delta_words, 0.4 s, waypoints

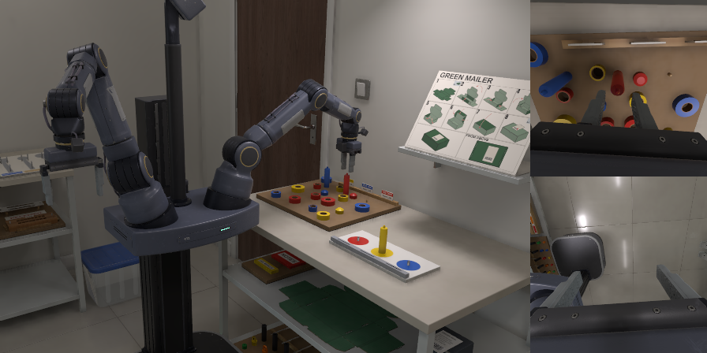R -455 427 1208, 0 100 0, -81 0 -59, 110. L 353 617 2124, 0 100 0, 51 0 -86, 38. Base. Camera 754, 0 30 96, 100 -1 0

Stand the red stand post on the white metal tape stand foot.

R right 0 L right 1 down 1 away 4 tipaway 0 B500500500
